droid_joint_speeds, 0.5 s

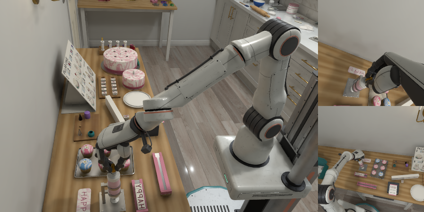R joints -17 8 115 -44 32 48, 634 129 1024, 1 1 -100, 98 -19 1, 6, tips 22 52 177, 34 78 178, 8 80 178, -14 61 79, -31 60 73. Torso joints 541. Base. Camera 579 708 1734, -11 -79 -60, -99 8 8

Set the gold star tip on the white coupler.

[0.00, 0.03, 0.02, -0.05, -0.05, 0.08, 0.97, -0.001, -0.019, 0.004, 0.002, 0.008, 0.002, -0.001, 0.013, 0.005, 0.000, 0.000, 0.000, 0.000, 0.000, 0.000, 0.000, 0.000, 0.000, 0.000]
